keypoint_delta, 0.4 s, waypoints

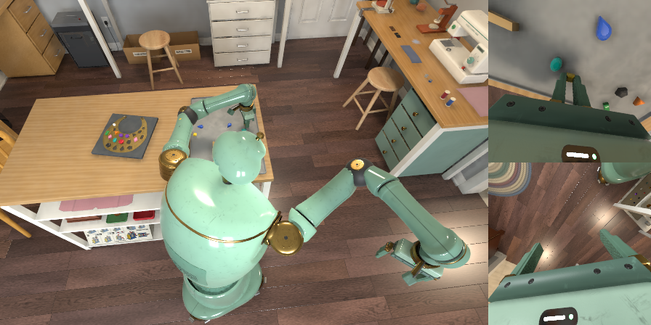R 475 816 157, 0 100 0, -83 0 56, 110. L 16 990 880, 2 100 1, -29 0 96, 14. Base. Camera 1009, 0 84 54, 100 0 0

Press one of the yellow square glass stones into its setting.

R500500500 L499483500502501494499501506 B500500500
